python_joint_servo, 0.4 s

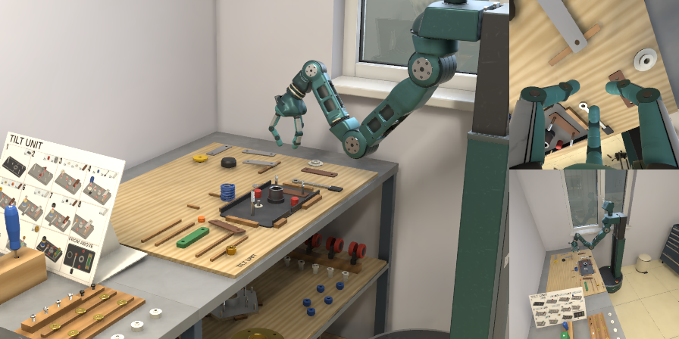R joints 10 34 110 24 -109 159, 539 -39 893, 0 1 -100, -90 -44 0, 43, tips 0 -32 152, 24 14 152, -24 14 152. Torso joints 559. Base. Camera -613 2077 1629, 49 -81 -33, -85 -52 0
arm.servo_j([0.179, 0.600, 1.918, 0.421, -1.899, 2.771])
arm.gripper.move(0.043)
arm.move_thumb(0.000, -0.032, 0.152)
arm.move_index(0.024, 0.014, 0.152)
arm.move_middle(-0.024, 0.014, 0.152)
torso.move(0.559)
base.move(0.000, 0.000, 0.000)

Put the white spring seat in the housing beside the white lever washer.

arm.servo_j([0.383, 0.541, 1.948, 0.407, -1.873, 2.757])
arm.gripper.move(0.035)
arm.move_thumb(0.000, -0.028, 0.153)
arm.move_middle(-0.024, 0.014, 0.153)
